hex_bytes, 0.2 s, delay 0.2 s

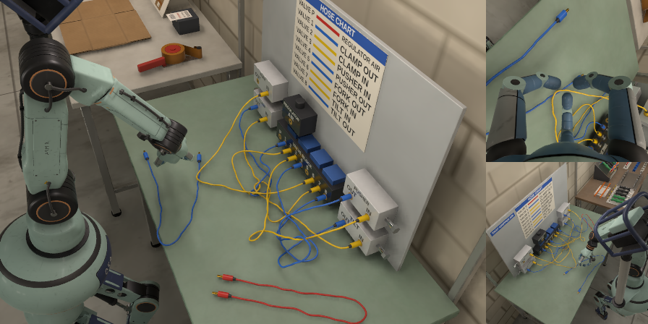R -220 987 1057, -11 80 59, 75 -32 57, 22, tips 0 -19 132, 16 9 133, -16 10 132. Base. Camera 1105, 0 70 72, 100 0 0

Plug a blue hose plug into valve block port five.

93B76A9F68B184872BD99800800800800800800800800800800800800
